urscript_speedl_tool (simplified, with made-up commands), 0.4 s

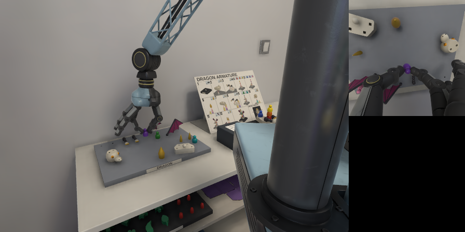R -133 312 731, -10 99 -3, -93 -10 -35, 13, tips 0 -19 176, 30 114 165, 0 18 178, -30 113 166. Camera 409, -1 34 94, 100 4 0

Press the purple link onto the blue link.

speedl(in_tool([0.008, -0.235, -0.061, -0.01, 0.00, 0.02]), a=5)
rq_move(255)
set_thumb([0.000, 0.000, 0.000])
set_index([0.000, 0.000, 0.000])
set_middle([0.000, 0.000, 0.000])
set_ring([0.000, 0.000, 0.000])
